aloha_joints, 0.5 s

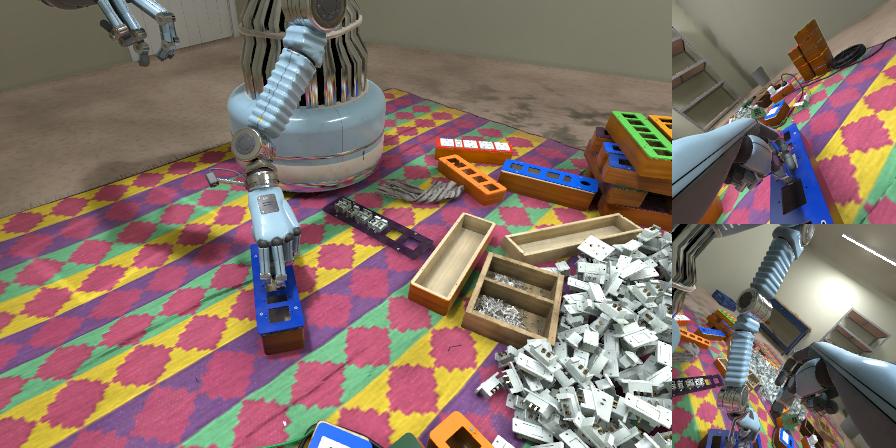R joints 94 70 -100 104 -1 32 49, 500 -18 438, 0 31 -95, -17 94 31, 30, tips 16 66 127, 25 112 127, 6 112 128, -9 62 72, -20 60 63. L joints 45 5 -14 33 -65 -45 121, 568 217 80, 0 -1 -100, -71 -70 1, 0, tips 15 -79 126, 26 -94 128, 7 -97 128, -10 -64 58, -22 -63 51. Torso joints 8. Camera 994 545 591, -73 -33 -60, -41 91 0
[0.790, 0.081, -0.238, 0.570, -1.142, -0.780, 2.114, 0.00, 0.015, -0.079, 0.126, 0.026, -0.094, 0.128, 0.007, -0.097, 0.128, -0.010, -0.064, 0.058, -0.022, -0.063, 0.051, 1.636, 1.229, -1.751, 1.822, -0.009, 0.556, 0.847, 0.27, 0.016, 0.066, 0.127, 0.025, 0.112, 0.127, 0.006, 0.112, 0.128, -0.009, 0.062, 0.072, -0.020, 0.060, 0.063, 0.008]

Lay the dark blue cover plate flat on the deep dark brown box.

[0.843, 0.078, -0.258, 0.453, -1.177, -0.756, 2.207, 0.00, 0.016, -0.085, 0.125, 0.025, -0.090, 0.127, 0.006, -0.092, 0.126, -0.010, -0.065, 0.058, -0.021, -0.063, 0.051, 1.636, 1.229, -1.751, 1.822, -0.009, 0.557, 0.847, 0.27, 0.016, 0.066, 0.127, 0.025, 0.113, 0.128, 0.006, 0.112, 0.128, -0.009, 0.063, 0.072, -0.020, 0.060, 0.063, 0.008]
